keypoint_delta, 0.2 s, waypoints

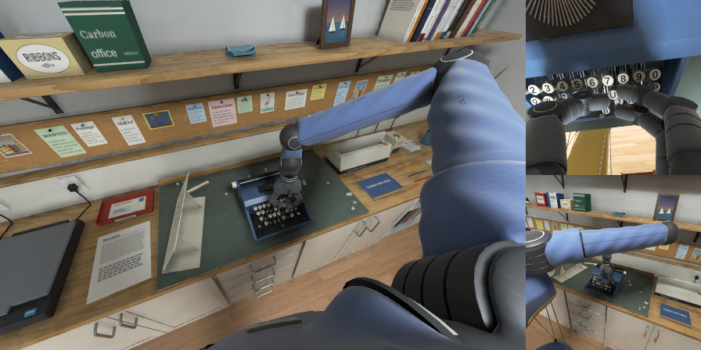R 97 699 496, 0 100 -1, 99 0 16, 7, tips 0 -17 159, 15 14 160, -15 12 160. Base. Head -20 45. Camera 798, 0 71 70, 100 0 0

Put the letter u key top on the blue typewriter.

R501504501503500500495500498t500502500i500498499m500500500 B500500500 E505499
